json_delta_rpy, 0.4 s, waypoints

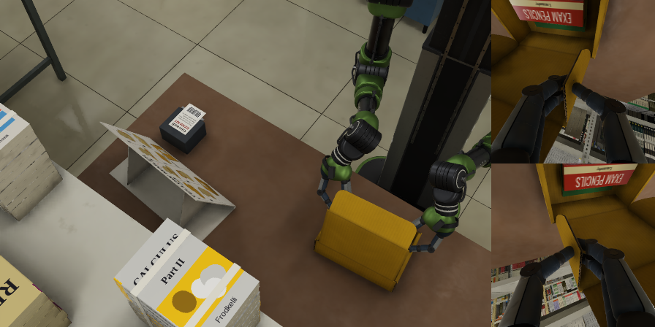R 507 -121 210, 56 30 -77, -14 95 27, 0, tips 0 -6 143, 12 8 147, -12 7 146. L 508 119 211, 56 -30 -77, 14 95 -27, 0, tips 0 6 143, 12 -8 147, -12 -7 146. Base. Camera 1279 115 1730, -43 -30 -85, -53 85 -3

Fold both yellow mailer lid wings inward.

{"right": {"position": {"x": -56.8, "y": 0.0, "z": -45.0}, "rotation": {"roll": -0.5, "pitch": -20.2, "yaw": 2.2}, "thumb": {"thumb_x": 0.0, "thumb_y": 26.3, "thumb_z": -16.4}, "index": {"index_x": 0.0, "index_y": -27.0, "index_z": -16.1}, "middle": {"middle_x": 0.0, "middle_y": -25.3, "middle_z": -14.8}}, "left": {"position": {"x": -57.6, "y": -1.2, "z": -45.3}, "rotation": {"roll": 0.4, "pitch": -20.1, "yaw": -2.0}, "thumb": {"thumb_x": 0.0, "thumb_y": -27.0, "thumb_z": -17.2}, "index": {"index_x": 0.0, "index_y": 27.4, "index_z": -15.2}, "middle": {"middle_x": 0.0, "middle_y": 25.0, "middle_z": -14.6}}, "base": {"forward": 0.4, "left": -0.1, "turn_left": 0.0}}
